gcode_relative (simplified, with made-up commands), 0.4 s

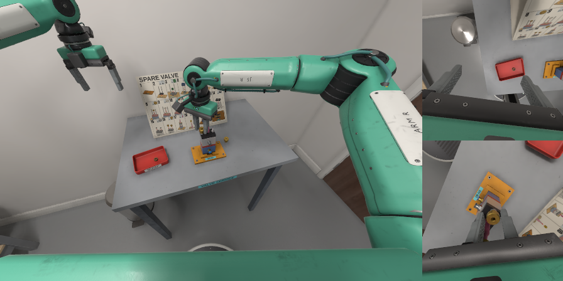R 554 32 163, 0 0 -100, 50 86 0, 29. L 625 378 302, 0 0 -100, 0 -100 0, 110. Camera 137 0 530, 69 -1 -72, -1 -100 0

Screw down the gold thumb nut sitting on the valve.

T1 G91 G1 X0.6 Y-0.4 Z0.4 A-0.1 B0.0 C0.3 S13.4
